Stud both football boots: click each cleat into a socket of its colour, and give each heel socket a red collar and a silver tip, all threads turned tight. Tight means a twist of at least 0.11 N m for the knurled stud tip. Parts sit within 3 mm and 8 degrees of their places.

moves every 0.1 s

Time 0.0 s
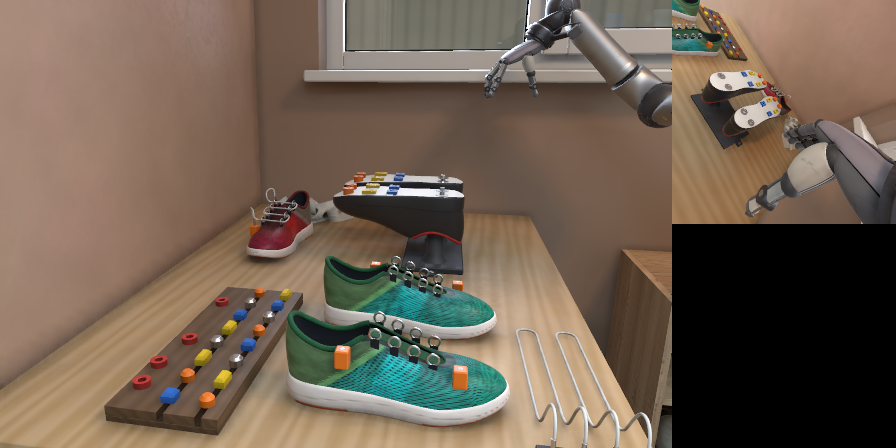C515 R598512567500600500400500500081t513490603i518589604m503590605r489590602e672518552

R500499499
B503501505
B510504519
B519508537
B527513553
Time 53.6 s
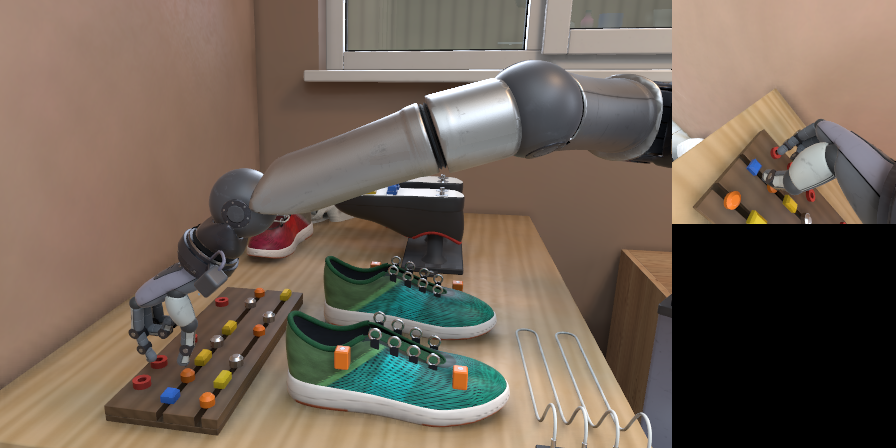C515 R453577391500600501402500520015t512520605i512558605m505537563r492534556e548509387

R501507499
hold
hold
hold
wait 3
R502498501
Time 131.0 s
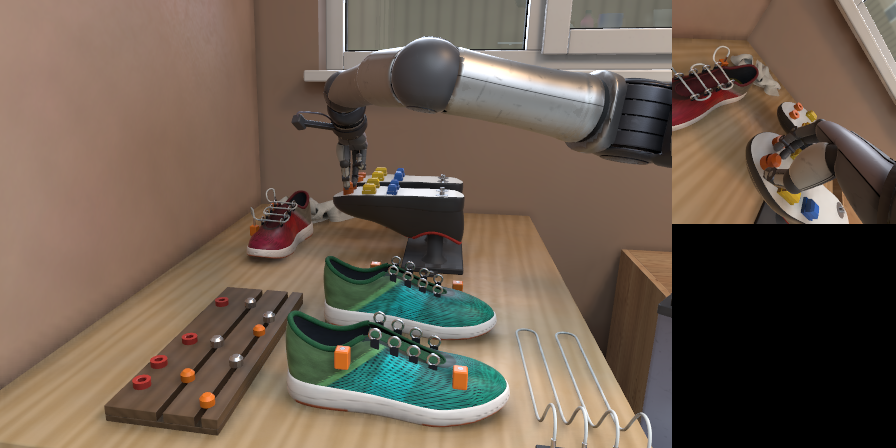C515 R506553521500600500523500597024t513522605i520558605m505558606r491535549e530501428

Rm500501500r500499505
Rr500500504
Rr500500503
R501497499
R501493499
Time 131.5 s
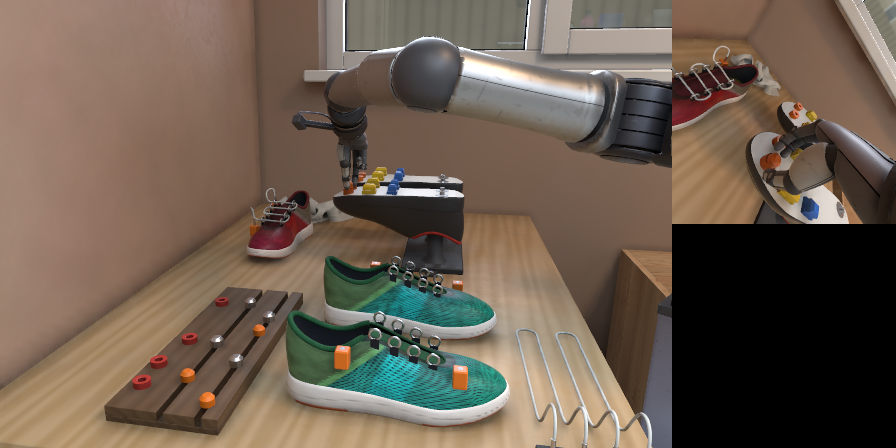C515 R506553521500600500523500597025t512521604i520558605m505559606r491534555e530501428

R501488499
R502487503t500505500i500495500m500494500
R502490510
R503496513t500501500i500499500m500499499
R503502510t500505499i499497500m500497499r500500499
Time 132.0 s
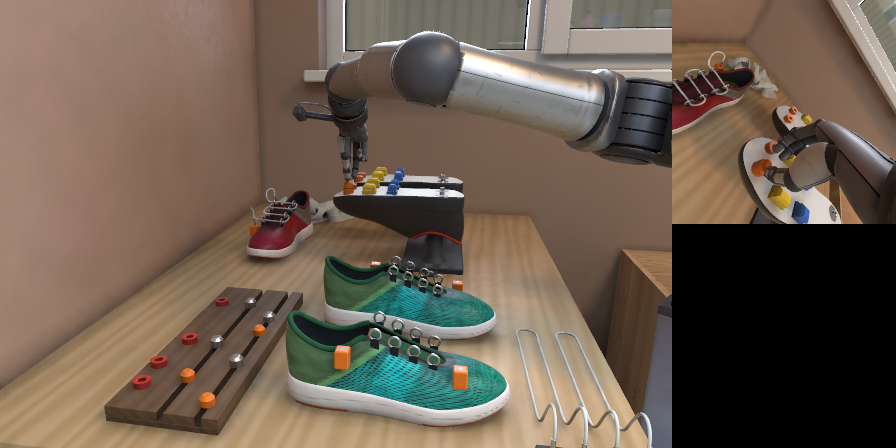C515 R507549523500600500523500597017t513524605i520554605m505554605r491534555e530499430

R502508505t500502500i500498500m500498500r500500501
R501511501t500503499i500498499m500497499r501500500
R501515500t501507498i500496499m500496499r500500498
R501519501500500500500t500500501i500501500m500501500r499500500
R501521502i500501501r500500501
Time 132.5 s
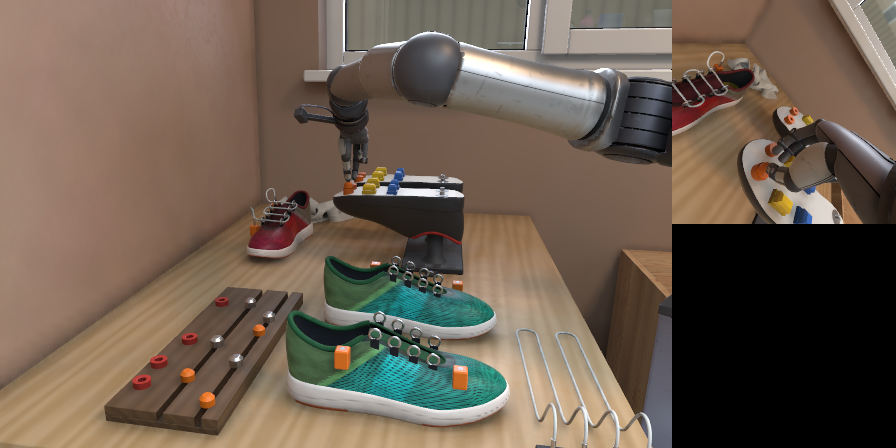C515 R507550524499600500522500597010t513528603i520551605m505551604r491534554e530500431

Rt499497502m500502501
hold
Rt498496502
hold
Rt498495502
hold
R500514503t498494502e498509499
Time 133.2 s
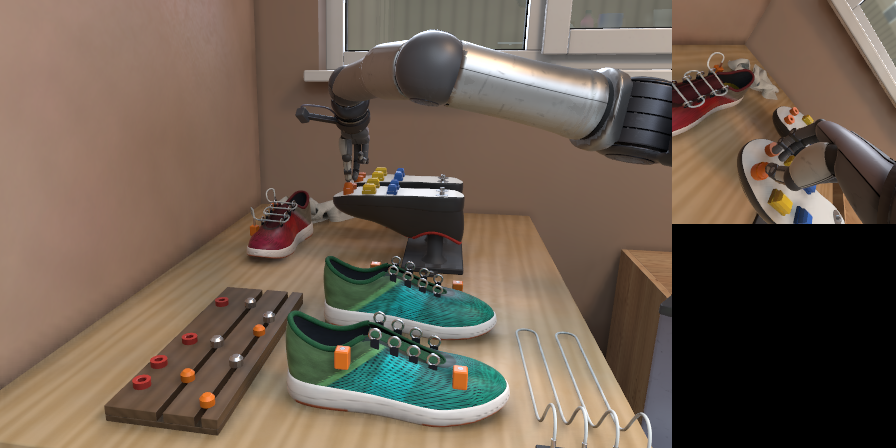C515 R507550524498600500522500598012t514528604i520553606m505553605r492534556e530500431

R500507503t497494502
R500499502
R499490499t497490502i500504500m500504500
R496477488t498488501i500506500m500506500
R492464474t499491500
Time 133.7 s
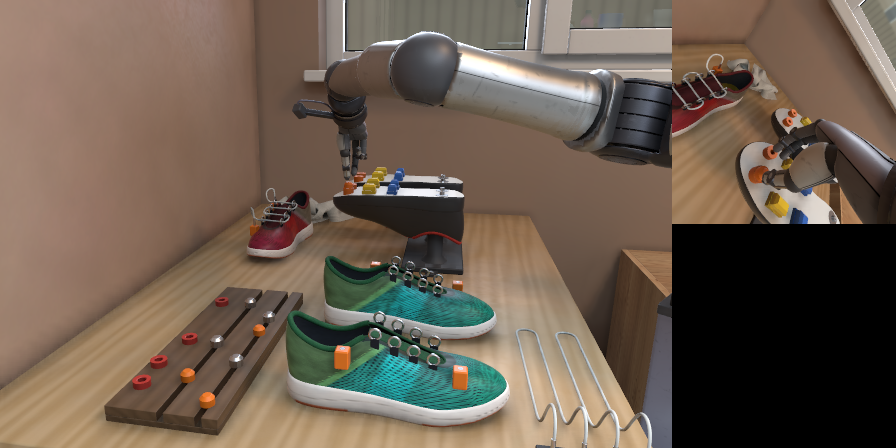C515 R506547523500600499523501597028t511517606i520557606m505557605r492534556e530499431

R485461453t501500499
R478467437t502504499e508499454
R472478427e510505449
R470487422e512511449
R470495420e514512452
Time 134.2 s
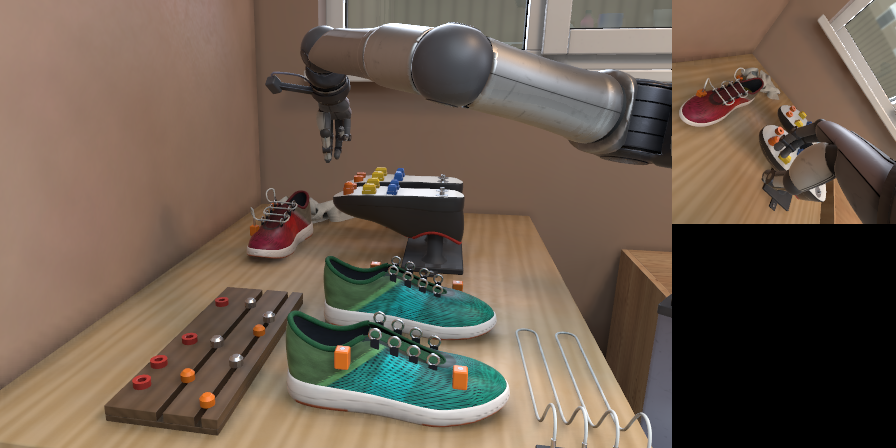C515 R497536497500600500523500597027t512519605i520558606m505559605r492534556e534498413

R471501419e515514456
R471508419e515516461
R471514420e515517466
R471520422e513519472
R471526424e512520477
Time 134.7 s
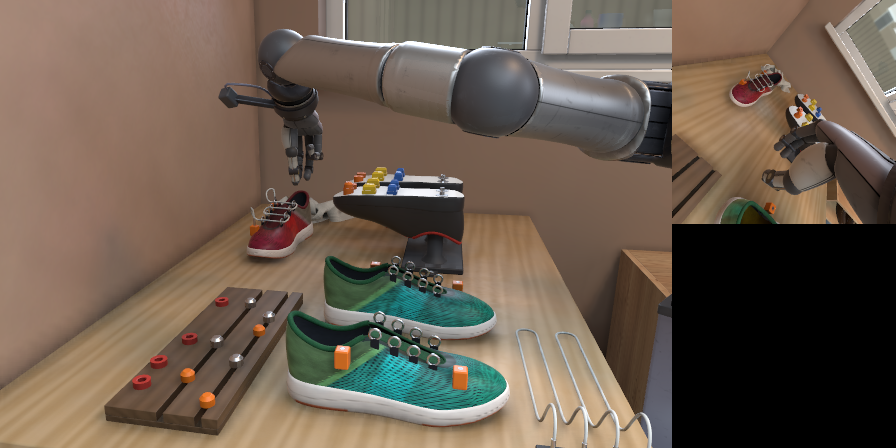C515 R485540464500600501523499597027t512520605i520558606m505559605r492534556e541505396

R473534427499501500500e510523482
R474542431
R478552438
R481560447
R486562460
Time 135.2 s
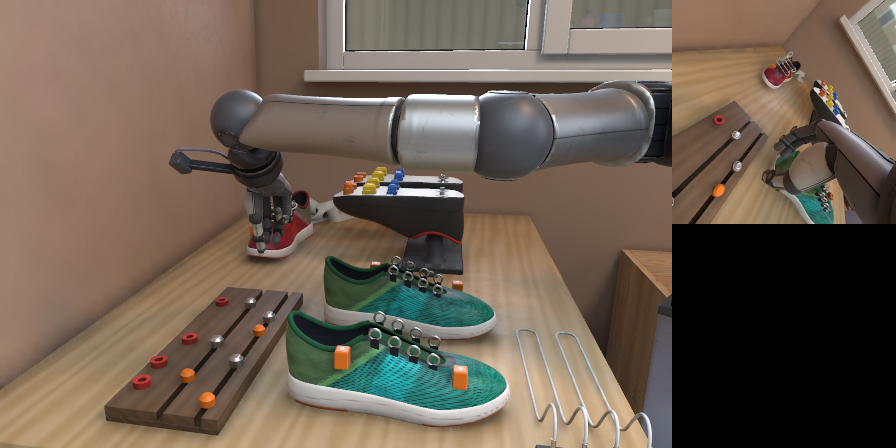C515 R475560437500600500524500597027t512520605i520558606m505559605r492534556e543515391

R490560472e498531505
R495552484
R498543492
R500527497
hold
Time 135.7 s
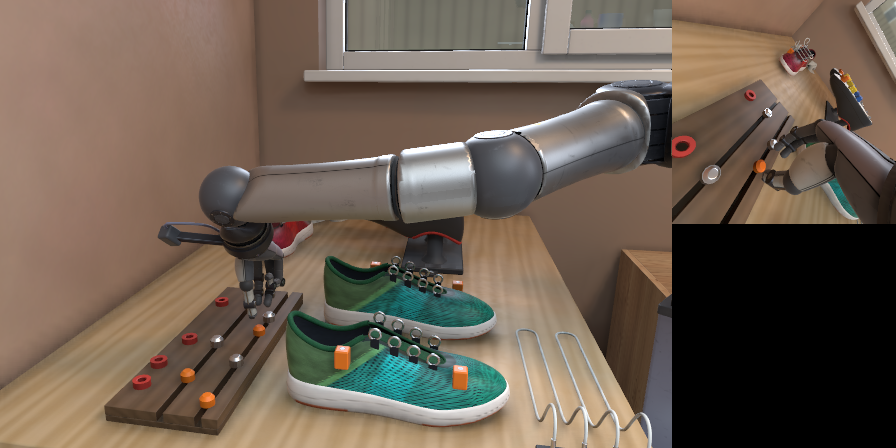C515 R473579431500600500524500597027t512520605i520558606m505559605r492534556e543525393

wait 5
R501498500
hold
hold
R502505500
R502511499
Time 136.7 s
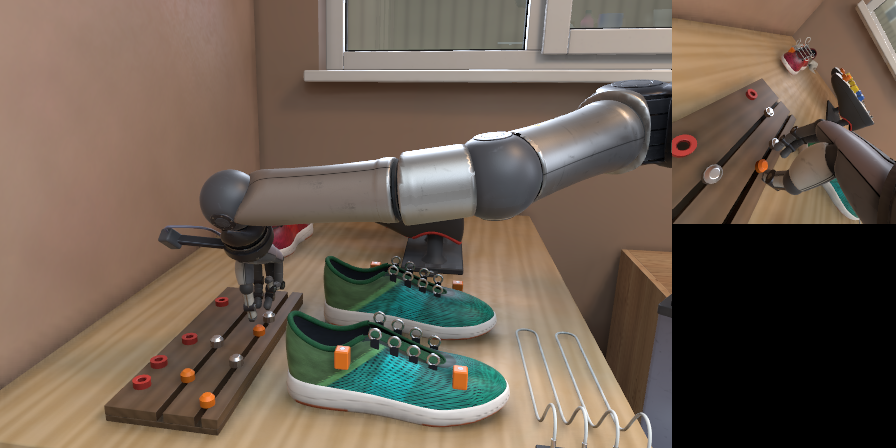C515 R473580431500600500524500597027t512520605i520558606m505559605r492534556e542526393

R502516499
R502516500
R502513500
R501509500t500506500i500495500m500495500
R501505500i500494500
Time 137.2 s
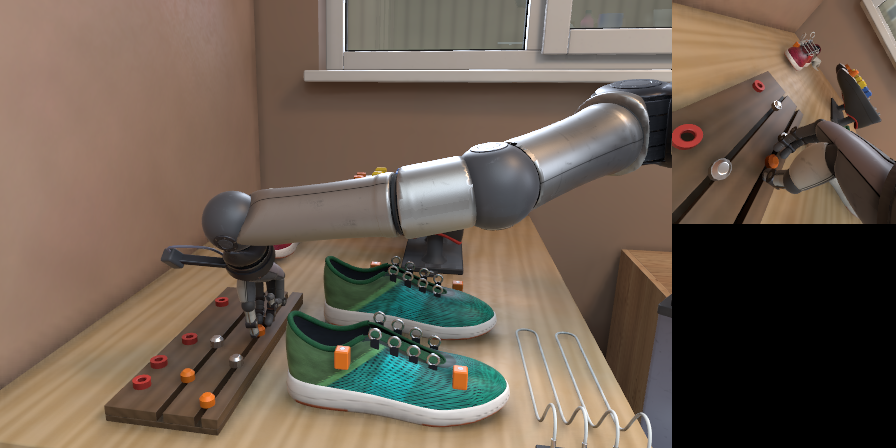C515 R473586431500600500524500597024t513521605i520557606m505558605r492534556e542529394

Rt500506500i500494500m500495500
Rt500506500i500493500m500494500
Rt500506500i500493500m500495500
Rt500501499i500498499m500494499
Rt501506498i499497499m500498499
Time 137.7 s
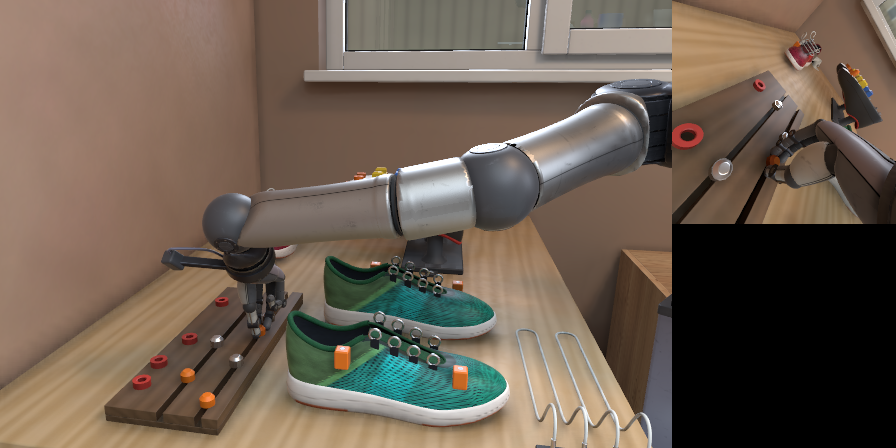C515 R473586431500600500524500597012t512526605i521550606m505550606r492534556e542529394

Rt501511496i499495498m500497498r500500498
Rt501513496i499494498
R501496500t501510497i499495498r500500497
R501491500
R501483501m499496498r500500498
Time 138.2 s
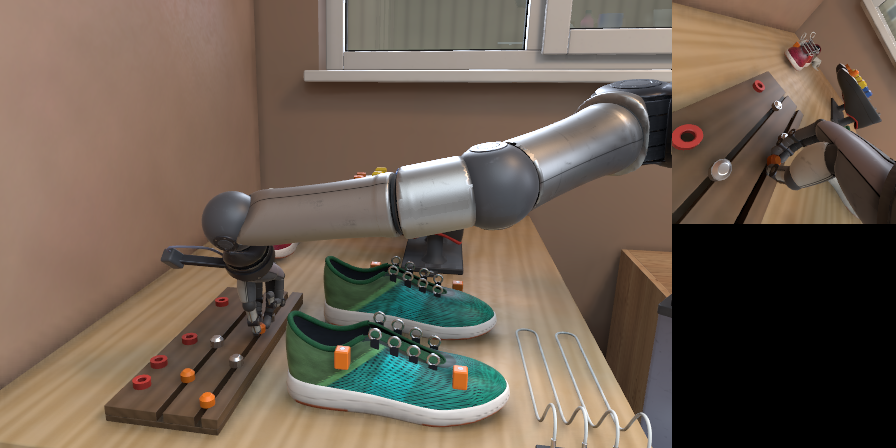C515 R473585431500600500524500597010t512528604i520550606m506551605r492534553e542529394

R502477501500501500500i499494498r500500498
R503470503500502500500t502510497r500500498e499488497
R504464506500503500500r500500498e500487497
R506456512500505500500r500500498
R508447519500506500500i498494498r500500498
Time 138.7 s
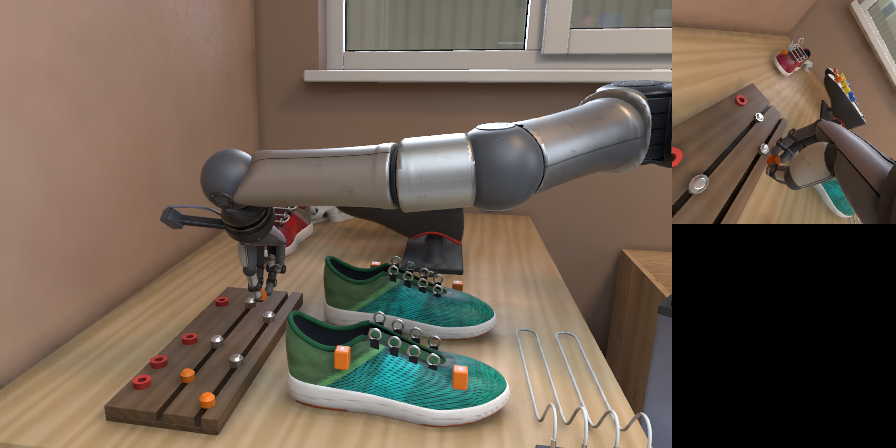C515 R474572434500600500527500596010t512528604i521550606m505550605r492534549e543523393

R512441529500508500500t502510497r500501498
R516439540501509500500t502511497m500496498
R521442550501510500500i499493498e493475510
R524447558500510500500r499501499
R526455563500510500500
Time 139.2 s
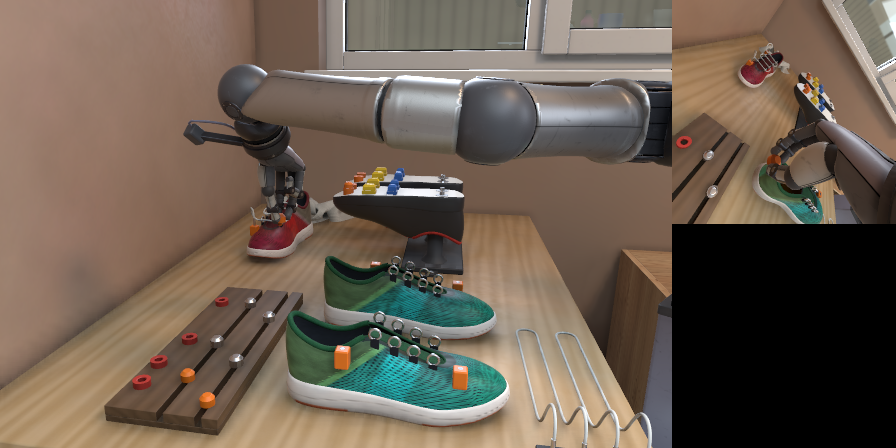C515 R481549452500600500540500592010t512528604i521550606m505550605r491535547e540512395

R527462567500510500500r500501499
R528469570500510500500t502512496e486484530
R529474572500510500500i498492497m500495498e485487535
R529479574501510500500e485491539
R530484575501510500500
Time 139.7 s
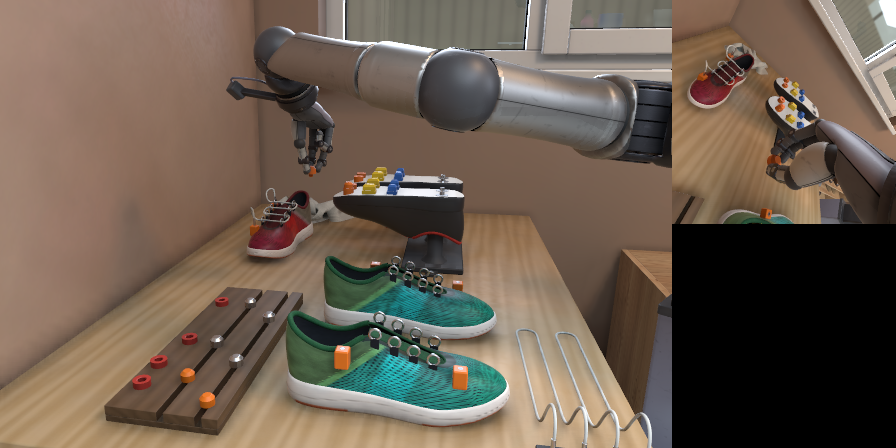C515 R490538479500600499551501586009t512528604i521550606m505550605r492536547e534505407

R530490576501510500500
R530495576500510500500
R530500576500510500500
R530506574500510500500e494502559
R528511569501509500500e497507557
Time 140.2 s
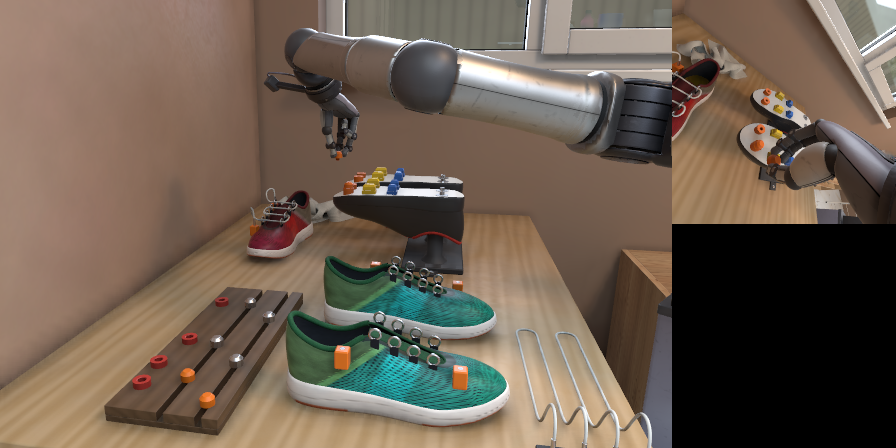C515 R501536510500600499563500578009t512528604i521550606m505550605r492536547e529502429

R525517560501508500500e500510551
R519521547e501511542
R514525533501504501500
R508522520
hold
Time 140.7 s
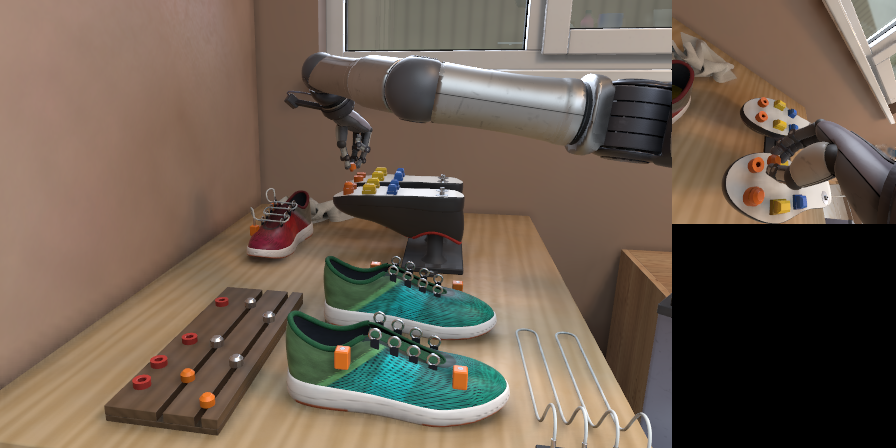C515 R508545530500600500569500572009t512528604i521550606m505550605r492536547e529506445

R502505503500500500500
hold
hold
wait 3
R500499498
R500500498
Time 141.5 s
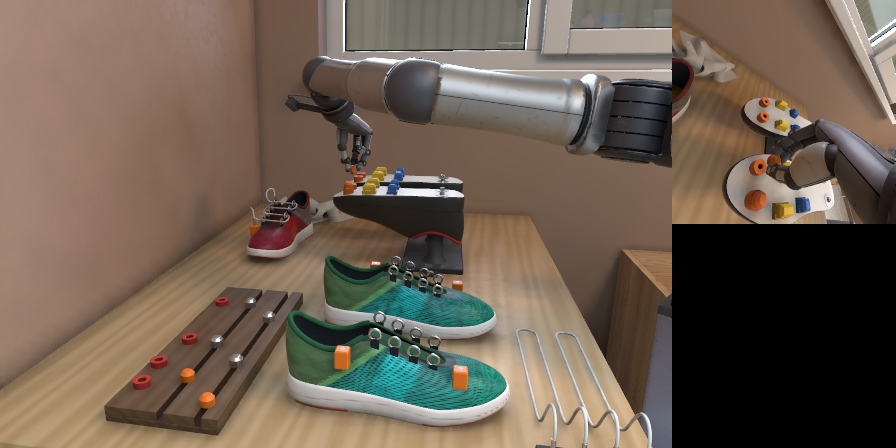C515 R508546531500600500569500572009t512528604i521550606m505550605r492536547e529506446

hold
hold
R501499499
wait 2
R501505499
R501510499
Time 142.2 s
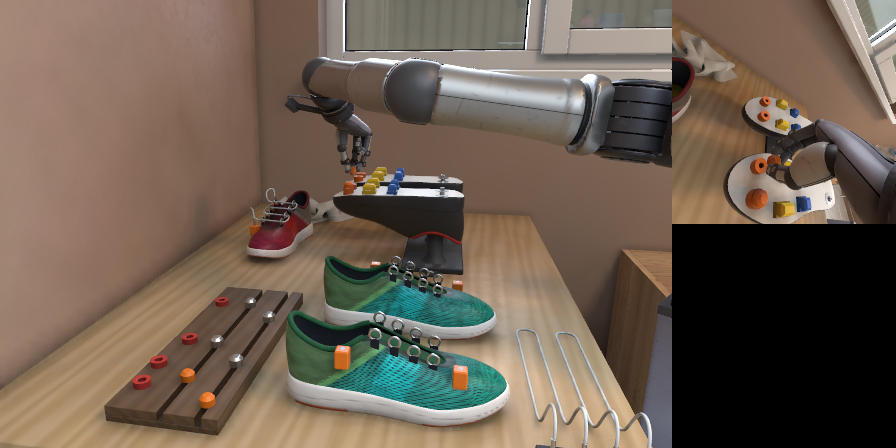C515 R508547530500600500569500572009t512528604i521550606m505550605r492536547e529507446

R501513499t503512496i498492497m500496499
R500512499
R501510499
R501509499
hold
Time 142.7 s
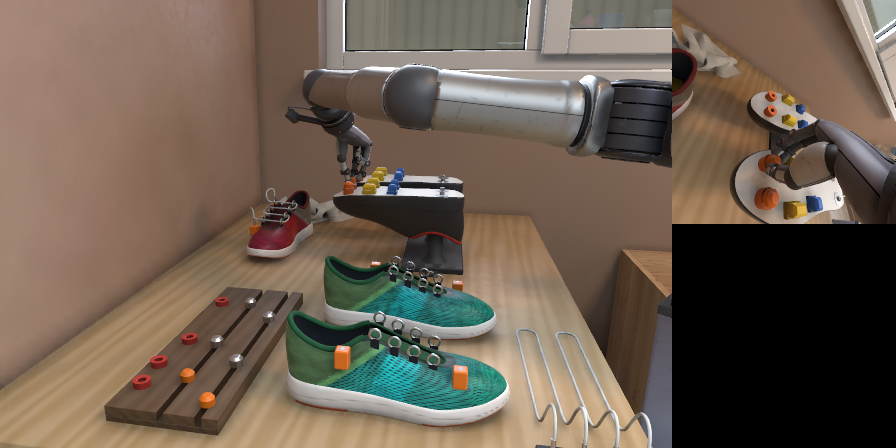C515 R508552530500600500569500572010t513528604i520550606m505550605r492536547e529508446

hold
hold
hold
hold
Rt501506498i499496498m500498499
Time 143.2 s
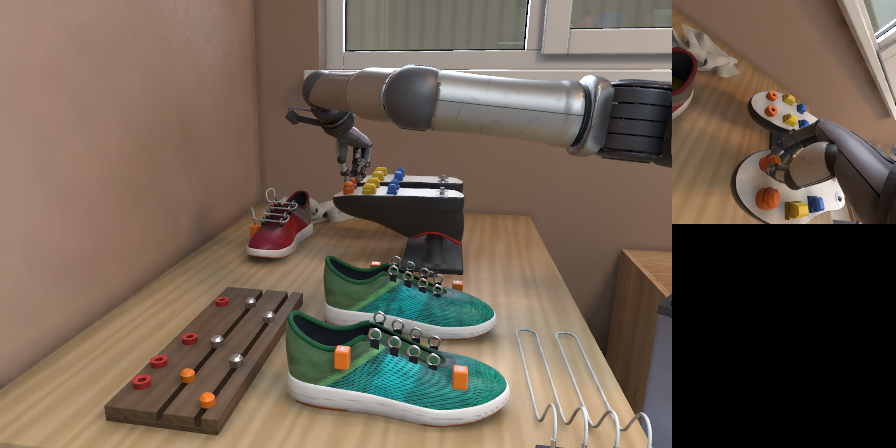C515 R508552530500600500569500572010t513528604i520550605m505550605r492536547e529509446

Rt500501500i500500501m500500501
Rt500499500i500502500m500502500
Rt500498500i500503500m500503500
Rt500496500i500504500m500504500
Rt500493500i500507500m500507500r500499502
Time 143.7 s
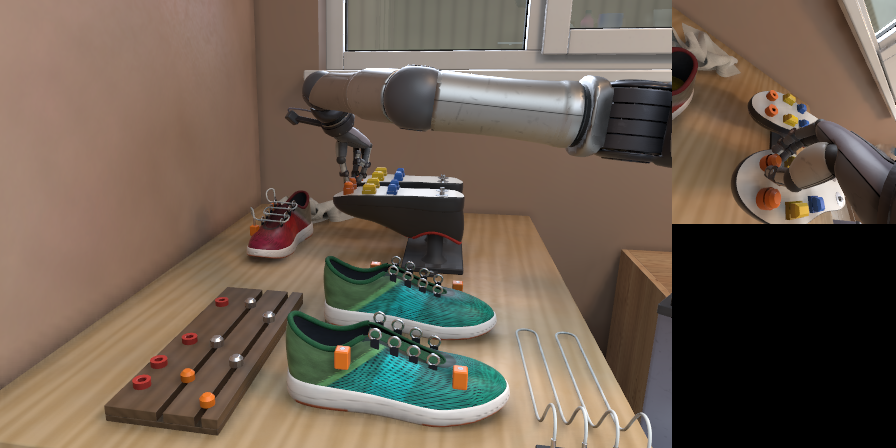C515 R508553530500600500569500572018t512524605i521554606m505554606r492536547e529509446

Rt500495500m500505500r500499504
Rr500499505
Rr500499505
Ri499500500r500499504
R501498499r500499503
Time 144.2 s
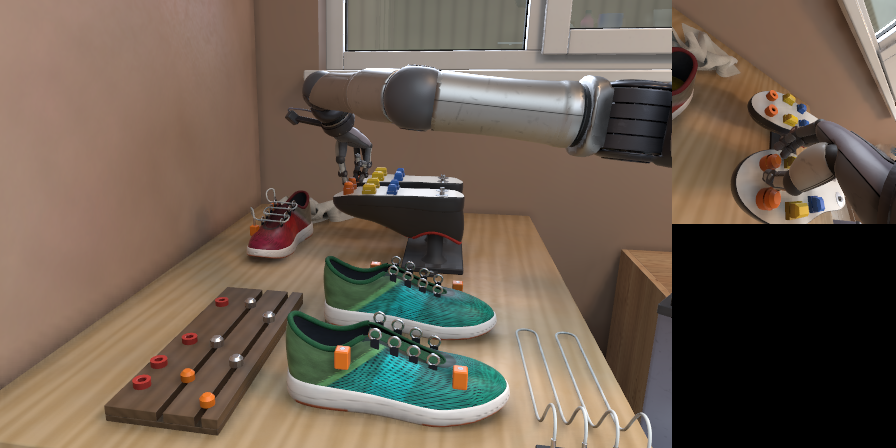C515 R508553530500600500569500572026t512520604i520559606m505558605r492534554e529509446

R501497499
R501493499r500500501
R501488499
R503487502t500505500i500494500m500495500
R507490506
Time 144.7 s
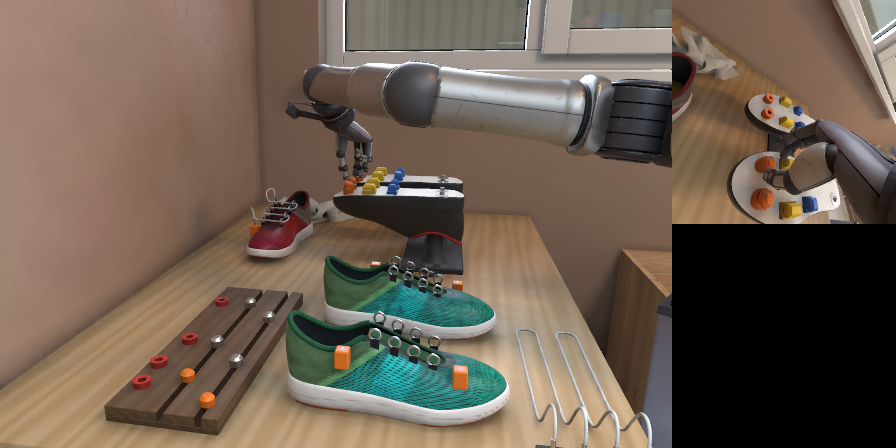C515 R508549531500600500569500572021t512522605i520555606m505556606r492534555e529507446

R510496508t500505500
R508502506t501504499i500497499m500498499
R505507503t500502500i500499500m500499500
R502511501
R501514500i500501500
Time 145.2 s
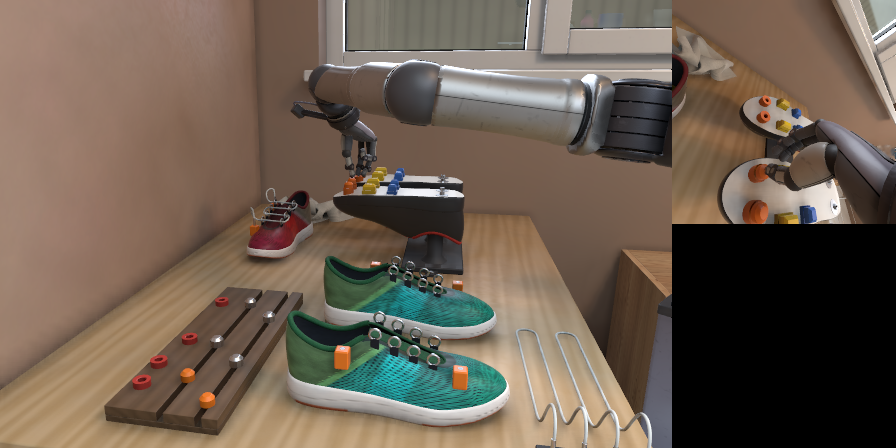C515 R511550533500600501569500572012t513528604i520552606m505553605r492534555e529507447

R501519500t500498501
R501521501t499497501
hold
Rt497495502
Rt496495502
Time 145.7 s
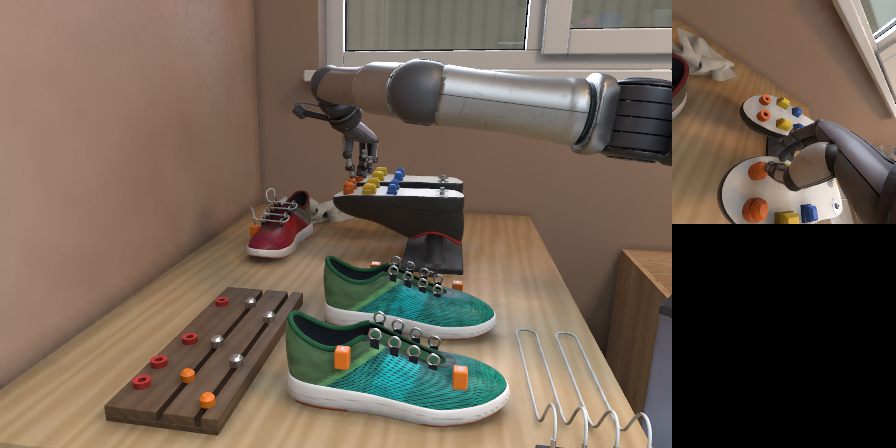C515 R511550532498600501569500573012t515529603i520553605m505553605r492534555e529507447

hold
Rt495494502
R499519502
R499513502t494493503
R498506502
R498499501t494493503
R497490498t494488501i500504500m500504500
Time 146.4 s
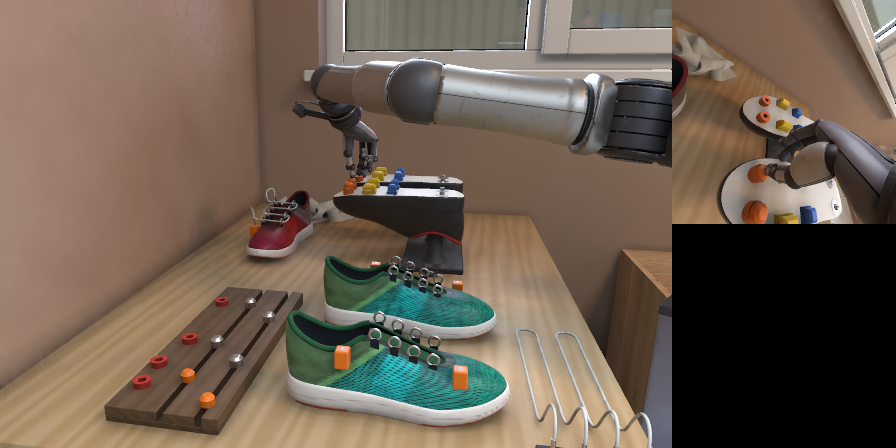C515 R511550533498600500569501572013t513527605i520553605m505553605r492534555e529507448

R494479486500498499500t496486501i500506500m500506500e498496488
R489467472501495499500t498488500e498490474
R482464453501488500500t503500499e497487456
R475469438500483500500t504505499e500486442
R470478429500478500500t503505499e503488435
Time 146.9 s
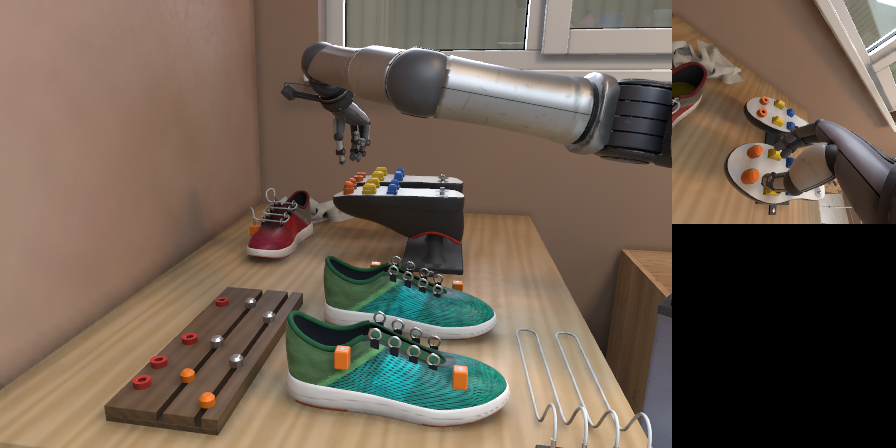C515 R506539521499600500561500579029t511517605i520559605m505559605r492534555e529503435

R467485424500477499500e508492434
R467490422500476499500e513496435
R467494421500476499500e516498440
R467497422500476500500e519499445
R467500422500476500500e521501450
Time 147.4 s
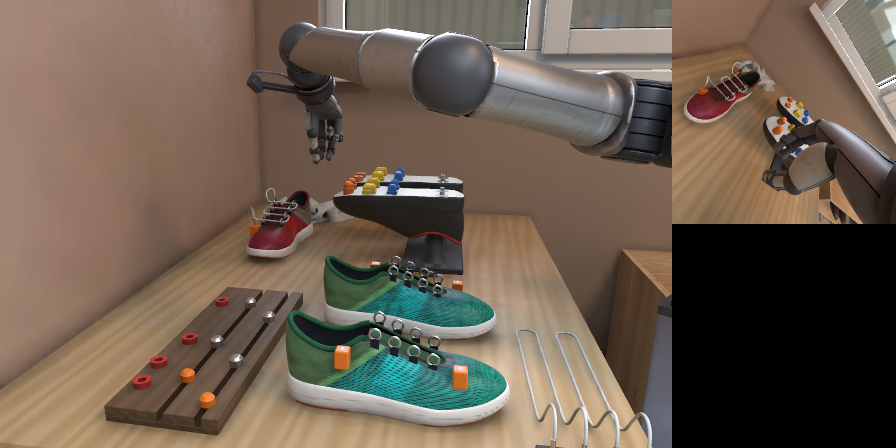C515 R492535489500600501531499595026t512520605i520559605m505559605r492534555e535501409

R467503422499476500500e522503455
R467506422499476500500e522505460
R467509422499476500500e522505465
R467511423500476500500e520507470
R468514424500476500500e517509475
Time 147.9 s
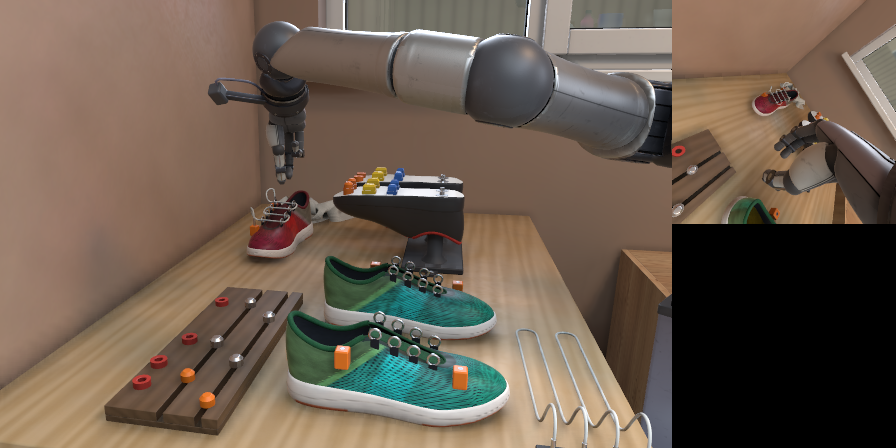C515 R480537460500600500501500600026t512520605i520559605m505559605r492534555e544503392

R468517424500476500500e515511479
R469522425499476500500e513512483
R469526426499476500500e508514488
R470532429499476500500
R471537431500475501500
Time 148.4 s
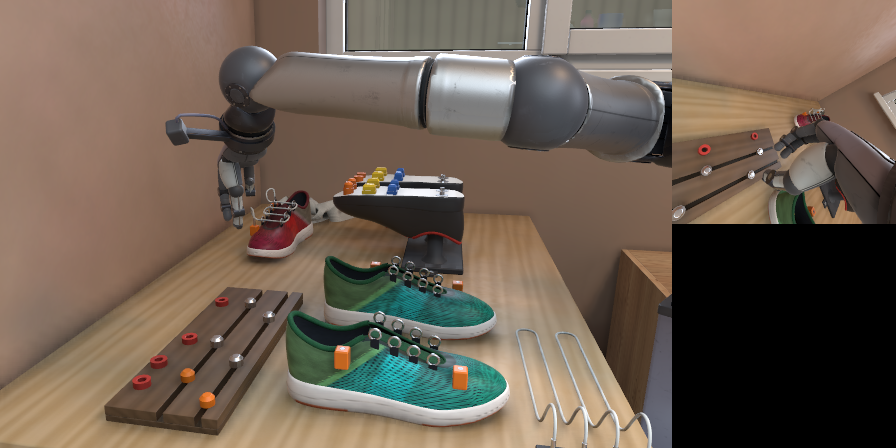C515 R466547426501600500464500593026t512520605i520559605m505559605r492534555e549508386

R473545436500476501500
R476552443499476501500
R481555455499479500500
R487555468499483500500e495529505
R493549481500488500500
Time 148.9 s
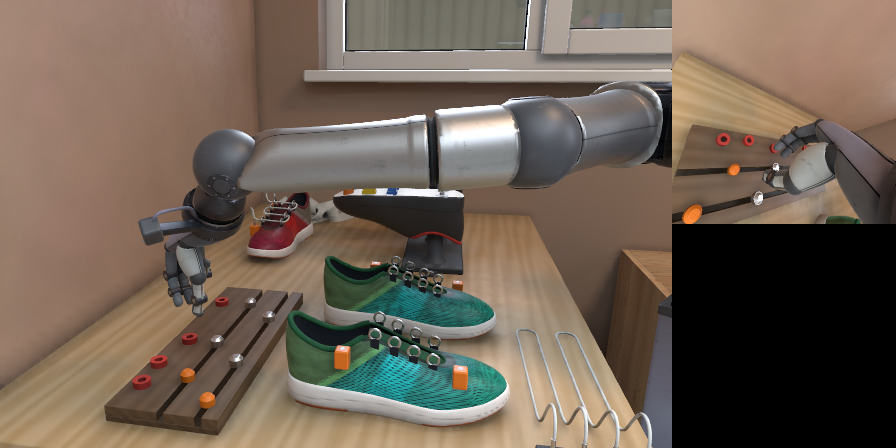C515 R457568404500600500437500577026t512520605i520559605m505559605r492534555e548517386

R497541489
R500526495500497501500
hold
hold
hold
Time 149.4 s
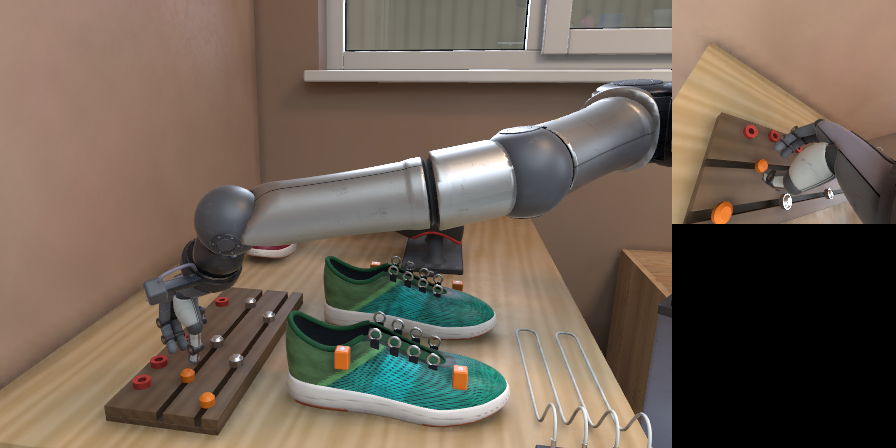C515 R456579401500600500432500573026t512520605i520559605m505559605r492534555e548524387

hold
hold
R501498501
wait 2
R502504501
R502511502
R502516502
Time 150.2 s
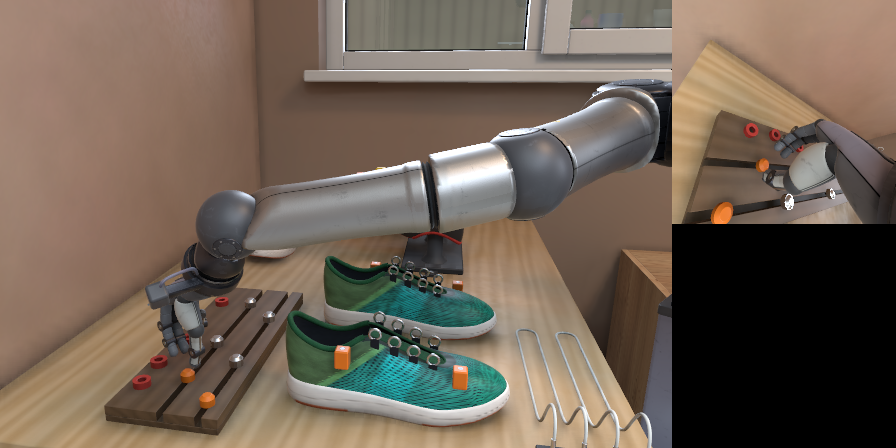C515 R456581401500600500432500573026t512520605i520559605m505559605r492534555e547524387

R501516501
R501513500
R502509500t500505500i500496500m500495500
R502505499i500495500
Rt500505500i500495500m500494500
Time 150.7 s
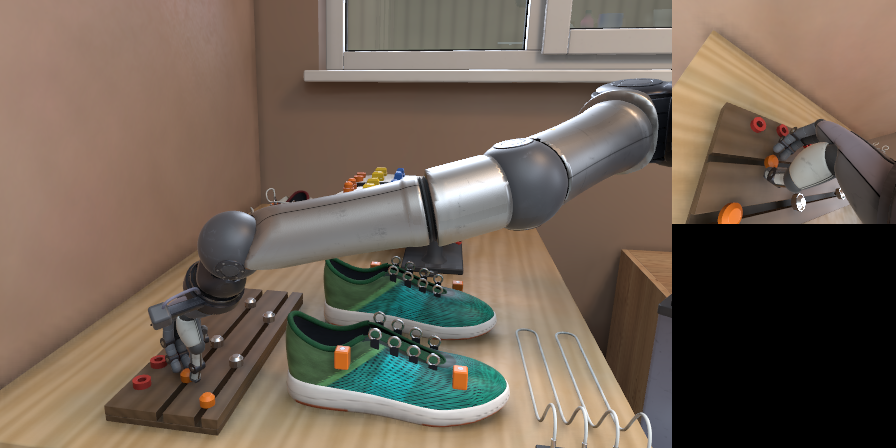C515 R456586402500600500432499573018t512524605i520555605m505554606r492534555e547527388

Rt500505500i500495500m500494500
Rt500505500i500495500m500494500
Rt500501500i500495500m500494500
Rt501502499i500499499m500499499
R501499500t501508498i500498499m500498498
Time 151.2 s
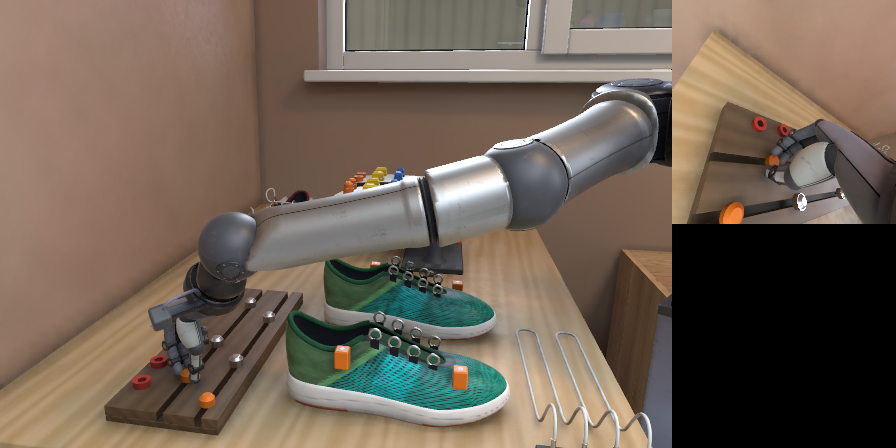C515 R456586401500600500432500573012t512525605i520551605m505549606r492534555e547527388

Rt501513497i499497499m500497498r500500498
R501496500t501514496i499494498m500495498
R501490501r500500497
R501482502t502512496
R502475503500501500500r500500498
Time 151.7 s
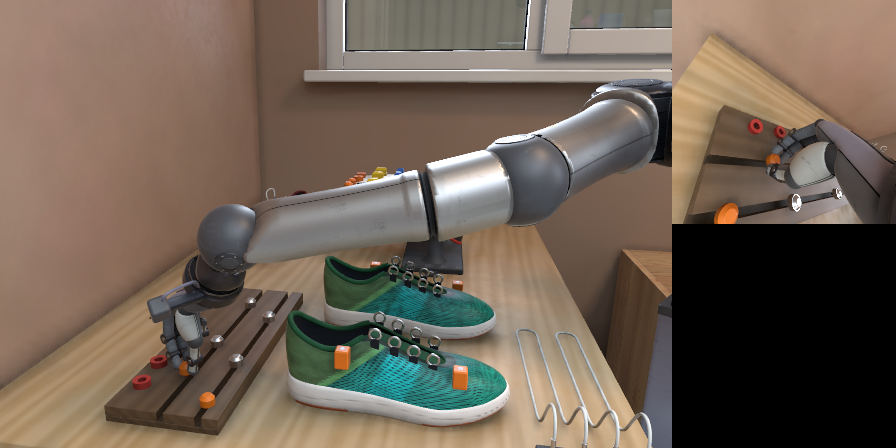C515 R456583402500600500432500573010t512528605i520551605m505549605r492534552e547526388

R504468506500503500500r500500498
R506462510500505500500e505483493
R509454519500507500500r500500498e504479493
R514447530500510500500
R519443542500512500500t501511497r500501498
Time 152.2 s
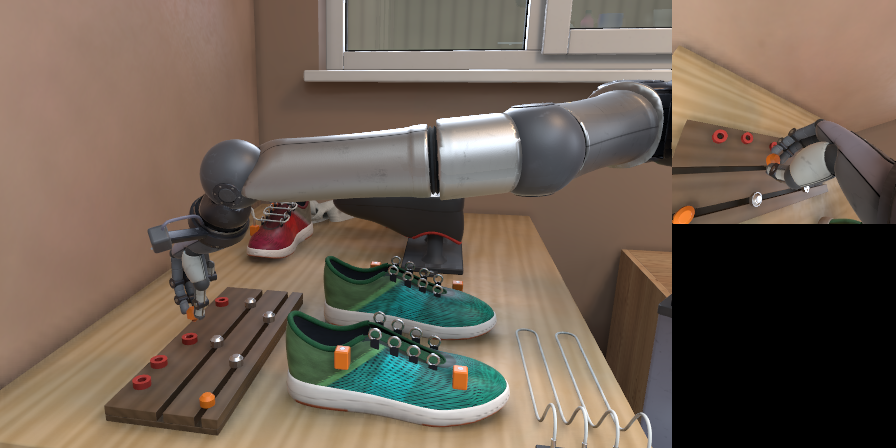C515 R458566409500600500439500579010t513528604i520551605m505549605r492534549e549518385

R524445554500514500500
R527449562500515500500e503471500
R529456567500515500500e499476504
R530462571500515500500t501511496r500501499e496479508
R531467573500515500500e493480512
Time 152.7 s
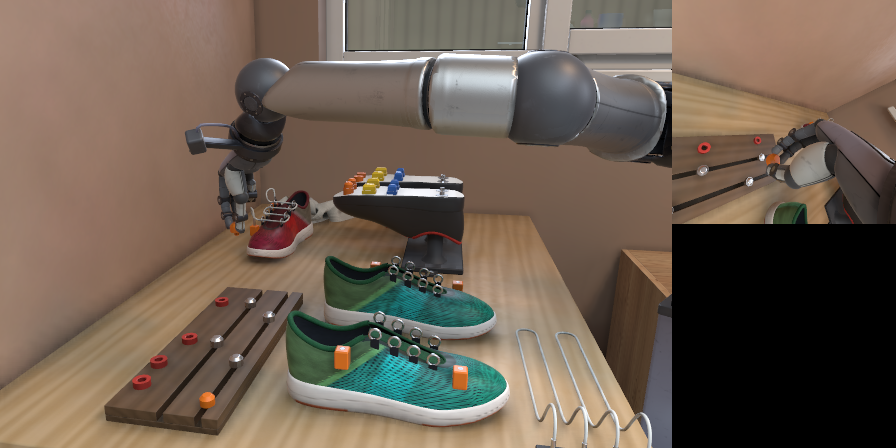C515 R468548435500600500456500590010t512528604i520551605m505549605r492535548e550506385

R532471575500515500500e490481516
R533475576501515500500e487482520
R533479577501515500500e484485524
R533482578501515500500e482486529
R533485578500515500500e480488534
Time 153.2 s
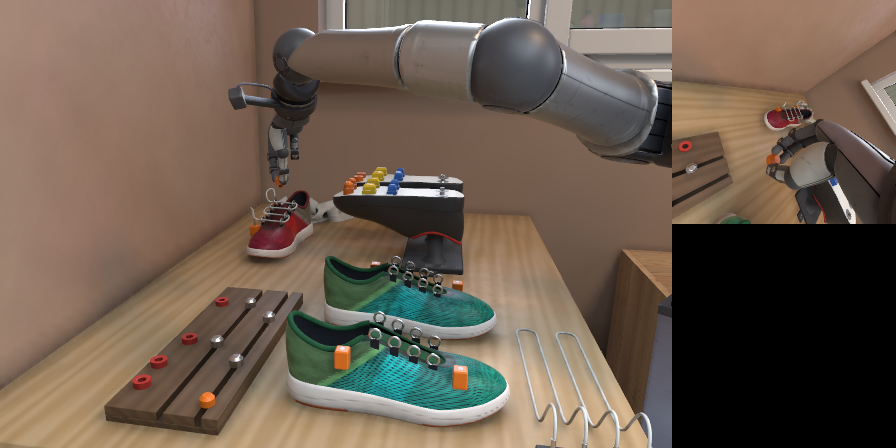C515 R480538467500600500476500597010t512528604i520551605m505549605r492536547e544499393

R533488578500515500500e479489539
R533490579500515500500e479490543
R533492579500515500500e480492548
R533494579501515500500e481494552
R533497579501515500500e483497556
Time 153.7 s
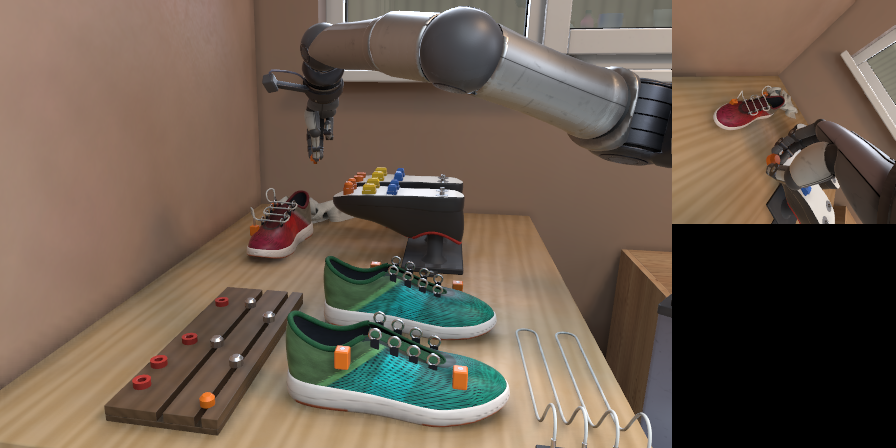C515 R491535497500600499496501600010t512528604i520551605m505549605r492536547e536494411

R533499579501515500500e486500560
R533502579500515500500e489503565
R533505578500515500500e493507568
R533509578500515500500e498511570
R531512573501513500500
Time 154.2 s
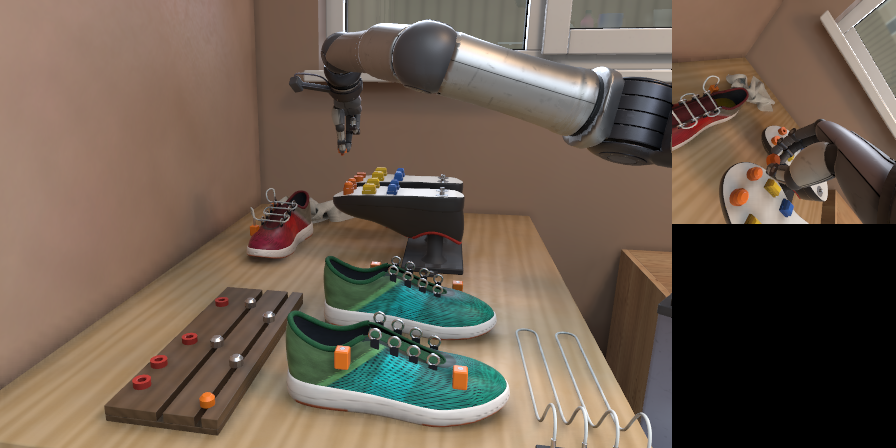C515 R505537533500600499519501598010t512528604i520551605m505549605r492536547e531496437

R528516565501511500500
R523519552501509500500
R517523538
R511520524501503501500
R506513511
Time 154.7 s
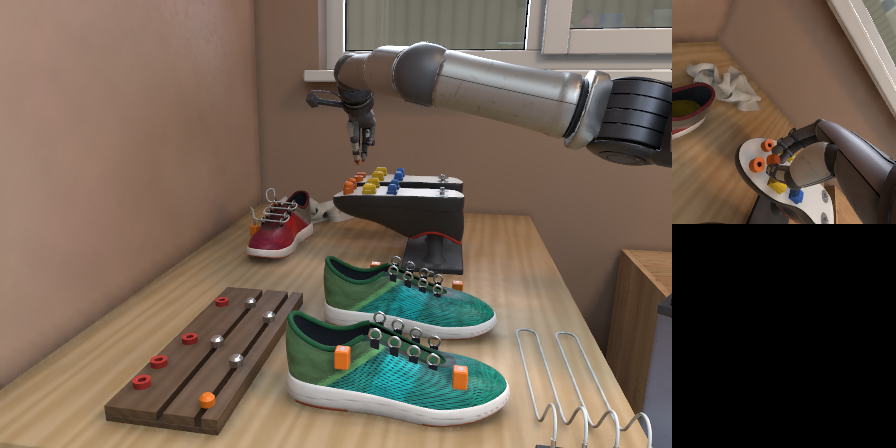C515 R512546552500600500529500596010t512528604i520551605m505549605r492536547e533501458

hold
hold
hold
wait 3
R500500498
hold
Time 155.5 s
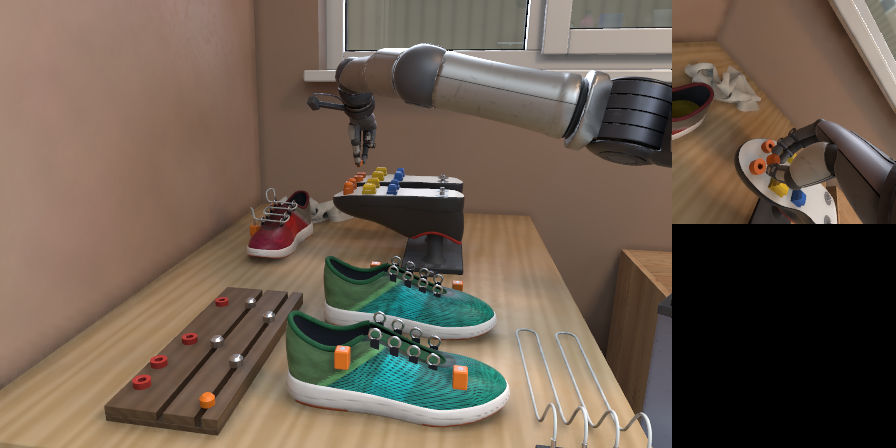C515 R513546552500600500529500596010t512528604i520551605m505549605r492536547e533502458

hold
hold
hold
R501504499
R501509498
R501512498
